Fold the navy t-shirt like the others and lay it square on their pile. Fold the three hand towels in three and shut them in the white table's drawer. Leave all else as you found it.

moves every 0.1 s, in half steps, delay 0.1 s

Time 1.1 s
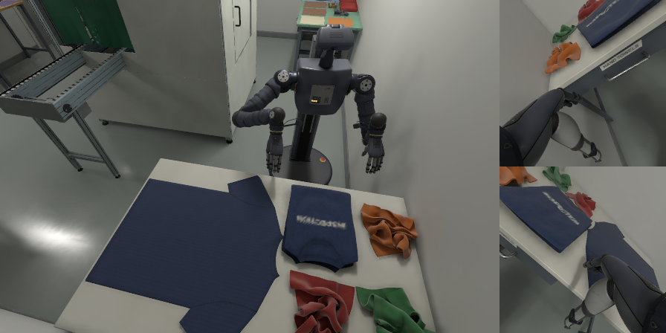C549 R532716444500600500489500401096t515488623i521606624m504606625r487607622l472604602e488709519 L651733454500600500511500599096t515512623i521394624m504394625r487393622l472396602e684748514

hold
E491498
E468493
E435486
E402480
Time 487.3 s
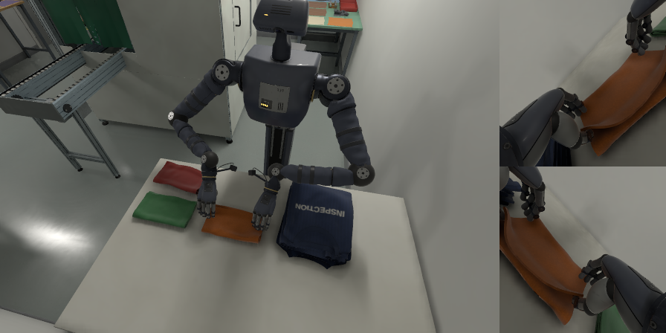C549 R457726384494597477500477403035t515522624i521572625m504572625r488572622l472575609e413681486 L507726369494597477547523585036t515479624i521428625m504428626r488428621l472425609e600672387

R503500507528500494500 L502500510528500494500
R504500509525500493500 L502500512526500494500
R503502514523500493500 L503502514525500493500
R503504518523500493500 L504504516525500493500
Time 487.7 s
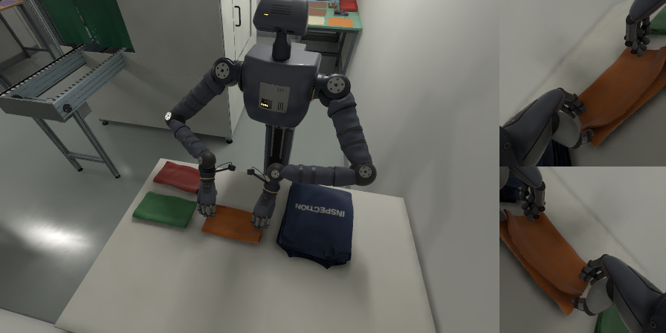C549 R458727387499600496499496400035t515522624i521572625m504572625r488572622l472575609e412677480 L507726373499600496547504588036t515479624i521428625m504428626r488428621l472425609e600669385

R505502519526498494500 L505504519524500495500
R505502519524500495500 L506502521522500496500
R507500523516500496500e492490495 L507500523514500497500e500492496
R507500529 L507500529506500498500
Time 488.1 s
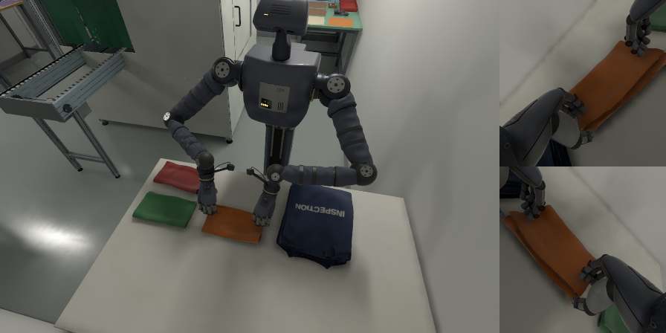C549 R459727391503599513499513401035t515522624i521572625m504572625r488572622l472575609e411675476 L509727377503599512547488587036t515479624i521428625m504428626r488428621l472425609e600668384

R507498534 L509498535
R508498538 L510498537
R509498535 L508498533
R510498531 L508498531
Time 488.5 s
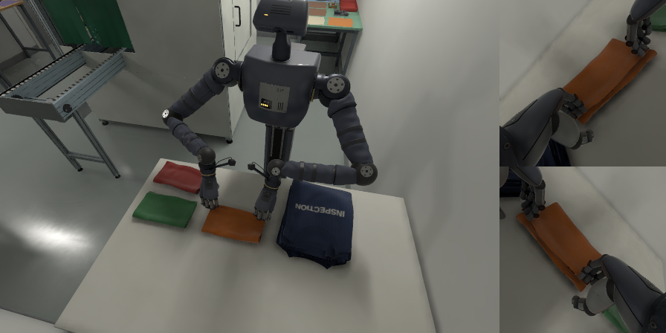C549 R461727399504599514500514401035t515522624i521572625m504572625r488572622l472575609e410674480 L510727384503599514547487587036t515479624i521428625m504428626r488428621l472425609e600668384

R508494527498500501500 L506494528498500501500
R506488526494500502500 L507490525496500501500
R504482522494500502500 L505482524494500500500
R506478521494500500500 L506478521494500500500
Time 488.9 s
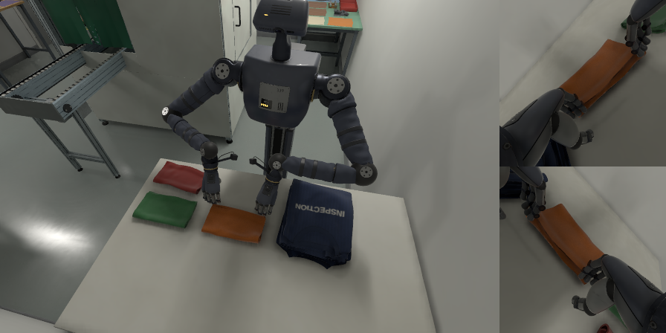C549 R462725404503599511500511401035t515522624i521572625m504572625r488572622l472575609e408674484 L512725390503599512547489588036t515479624i521428625m504428626r488428621l472425609e601670385

R505472518494500500500 L505472518494502502500
R504472516494500502500 L504472516494500502500
R504482509 L502480510
Le496492495
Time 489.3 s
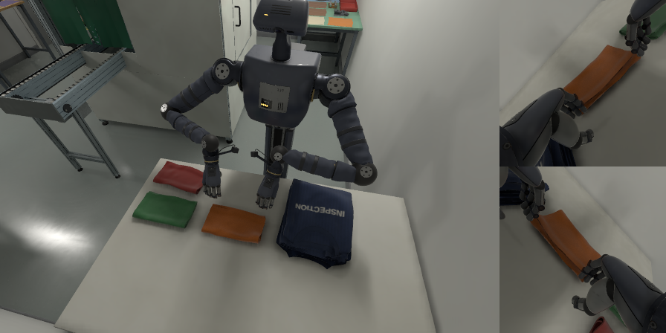C549 R463720408502600507499507400035t515522624i521572625m504572625r488572622l472575609e407672488 L513719394501600507547493588036t515479624i521428625m504428626r488428621l472425609e601670385

R500500500
hold
hold
hold
R472474511498502501500 L502480495496502501500r500499500
